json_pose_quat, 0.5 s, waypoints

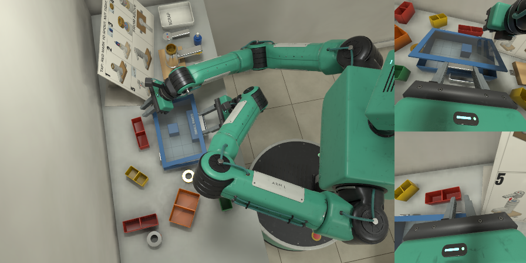R 751 -78 78, 63 35 -69, 45 -89 -4, 21. L 526 -61 89, 76 29 -58, 36 -93 0, 60. Base. Camera 483 397 1296, 5 -33 -94, -99 -15 0
{"right": {"position": [0.751, -0.078, 0.078], "rotation": [0.108, -0.898, -0.204, -0.375], "gripper": 0.021}, "left": {"position": [0.526, -0.061, 0.089], "rotation": [0.086, -0.874, -0.161, -0.450], "gripper": 0.060}, "base": [0.000, 0.000, 0.000]}

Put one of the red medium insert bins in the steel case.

{"right": {"position": [0.776, -0.061, 0.064]}, "left": {"position": [0.526, -0.060, 0.090], "rotation": [0.088, -0.876, -0.160, -0.447], "gripper": 0.052}}
